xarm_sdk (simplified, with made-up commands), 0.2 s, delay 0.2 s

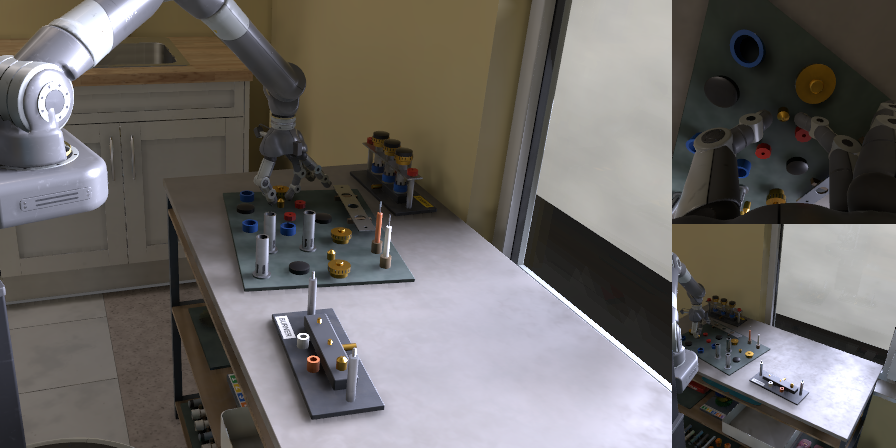R 682 155 43, 0 0 -100, 100 8 0, 29, tips 0 -28 175, 30 122 159, 0 25 178, -30 124 157. Base. Camera -284 -1272 759, 57 71 -42, 80 -60 6
arm.set_servo_cartesian([682.2, 155.3, 42.8, 180.0, 0.2, 94.5])
arm.set_gripper_position(165)
arm.move_thumb(0.0, -28.1, 175.3)
arm.move_index(30.3, 122.0, 159.5)
arm.move_middle(0.0, 24.7, 178.0)
arm.move_ring(-30.3, 124.3, 157.1)
base.move(0.0, 0.0, 0.0)

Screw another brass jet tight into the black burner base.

arm.set_servo_cartesian([682.5, 154.5, 34.5, 179.8, 0.2, 94.5])
arm.set_gripper_position(89)
arm.move_thumb(0.0, -21.0, 176.0)
arm.move_index(30.3, 124.8, 156.8)
arm.move_middle(0.0, 16.9, 178.1)
arm.move_ring(-30.3, 124.7, 157.7)
